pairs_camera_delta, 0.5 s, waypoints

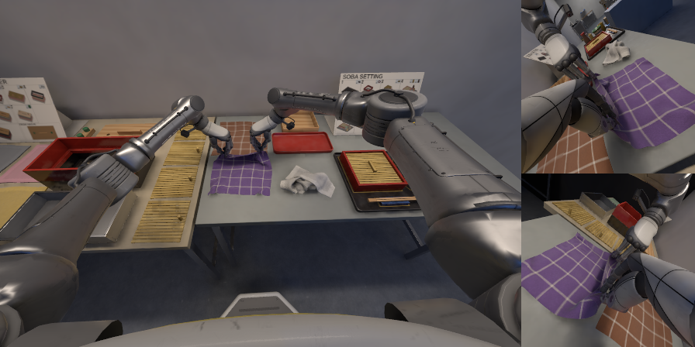R -2 -113 800, -1 64 77, -100 4 -4, 0, tips 18 44 133, 24 59 135, 6 52 134, -11 52 132. L -167 -93 805, 0 64 77, -100 3 -3, 0, tips 18 -47 133, 25 -61 136, 6 -58 136, -11 -53 131. Base. Head -3 50. Camera 1453, 0 -64 -77

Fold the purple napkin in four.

R: position x=+1 y=+41 z=-16 rotation rx=+0.6 ry=+0.2 rz=+0.1 thumb thumb_x=+1 thumb_y=+10 thumb_z=-4 index index_x=-1 index_y=-8 index_z=-2 middle middle_x=+0 middle_y=+0 middle_z=-1 ring ring_x=+0 ring_y=+1 ring_z=+0 | L: position x=+0 y=+36 z=-17 rotation rx=+0.6 ry=+0.2 rz=-0.3 thumb thumb_x=+1 thumb_y=-12 thumb_z=-5 index index_x=-2 index_y=+11 index_z=-4 middle middle_x=+0 middle_y=+4 middle_z=-2 ring ring_x=+0 ring_y=+0 ring_z=+0 | base forward=+0 left=+1 turn_left=+0.0 | head pan=+0.1 tilt=+0.0
